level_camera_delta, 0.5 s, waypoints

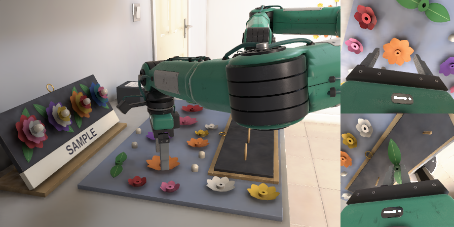R 251 322 974, 0 100 -1, 80 0 60, 18. L -28 376 762, 1 100 -1, -15 1 99, 93. Base. Camera 418, -1 33 95, 100 2 0

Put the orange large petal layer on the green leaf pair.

R500503500500498500496 L501498501500500500500 B500500500
